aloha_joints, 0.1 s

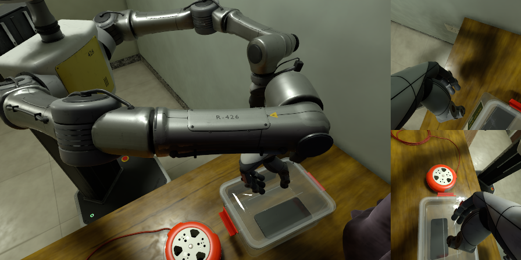R joints 101 46 -102 47 -62 95 16, 752 -256 190, 48 -2 -88, -88 -3 -48, 36, tips 14 25 134, 25 77 135, 6 77 135, -11 77 131. L joints 92 31 -78 56 -77 80 -34, 731 -37 151, 18 -72 -67, 16 -65 74, 36, tips 14 -25 134, 25 -77 135, 6 -77 135, -11 -77 131. Torso joints 576. Camera 696 -578 684, -24 66 -71, 96 26 -8
[1.609, 0.543, -1.367, 0.980, -1.341, 1.397, -0.587, 0.34, 0.014, -0.025, 0.134, 0.025, -0.077, 0.135, 0.006, -0.077, 0.135, -0.011, -0.077, 0.131, 1.756, 0.802, -1.778, 0.819, -1.079, 1.654, 0.285, 0.34, 0.014, 0.025, 0.134, 0.025, 0.077, 0.135, 0.006, 0.077, 0.135, -0.011, 0.077, 0.131, 0.576]

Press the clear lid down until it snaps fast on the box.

[1.620, 0.670, -1.345, 1.197, -1.327, 1.423, -0.491, 0.35, 0.015, -0.024, 0.134, 0.024, -0.077, 0.135, 0.006, -0.077, 0.136, -0.011, -0.077, 0.131, 1.705, 0.699, -1.778, 0.638, -1.060, 1.655, 0.241, 0.35, 0.014, 0.025, 0.134, 0.025, 0.077, 0.135, 0.006, 0.078, 0.135, -0.011, 0.077, 0.131, 0.576]
